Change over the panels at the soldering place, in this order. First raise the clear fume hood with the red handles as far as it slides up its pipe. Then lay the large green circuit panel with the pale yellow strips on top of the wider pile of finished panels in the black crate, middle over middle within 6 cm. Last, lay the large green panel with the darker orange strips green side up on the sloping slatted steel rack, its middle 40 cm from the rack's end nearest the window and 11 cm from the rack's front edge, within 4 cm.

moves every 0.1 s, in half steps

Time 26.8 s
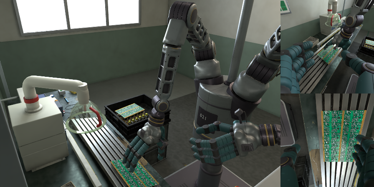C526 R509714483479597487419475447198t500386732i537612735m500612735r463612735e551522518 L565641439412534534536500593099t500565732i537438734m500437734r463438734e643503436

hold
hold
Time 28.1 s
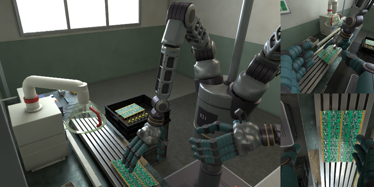C526 R507714483478597486419474447198t500386732i537612735m500612735r463612735e549523519 L565641439412534534536500593099t500565732i537438734m500437734r463438734e643503436

R458514475
R451520466
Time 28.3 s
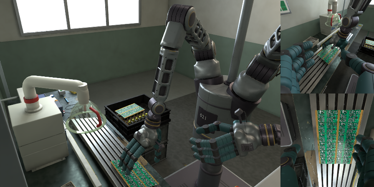C526 R502717480479597486419475447198t500386732i537612735m500612735r463612735e549526517 L565641439412534534536500593099t500565732i537438734m500437734r463438734e643503436

R451524468498500502500
R460526475
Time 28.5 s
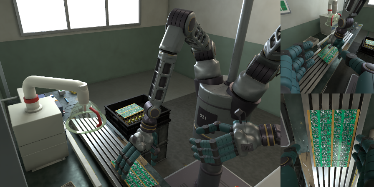C526 R497720476479597487419475447198t500386732i537612735m500612735r463612735e549530514 L565642439412534534536500593099t500565732i537438734m500437734r463438734e643503436

R472526484
R481524491
